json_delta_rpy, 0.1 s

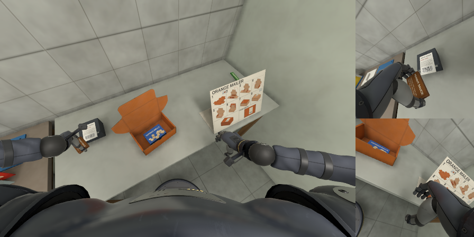R 329 -221 166, 0 1 -100, 94 34 0, 60, tips 15 10 124, 21 85 125, 4 84 125, -12 85 121, -27 83 111. L 344 489 167, 1 0 -100, -66 -75 0, 75, tips 15 -3 125, 21 -93 126, 4 -93 125, -12 -93 122, -28 -90 108. Base. Head 0 58. Camera 118 0 766, 53 0 -85, 0 -100 0

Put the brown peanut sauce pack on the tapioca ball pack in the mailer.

{"left": {"position": {"x": -2.7, "y": -14.6, "z": -1.3}, "rotation": {"roll": 0.0, "pitch": 0.0, "yaw": -0.2}, "grip": 0.63}}
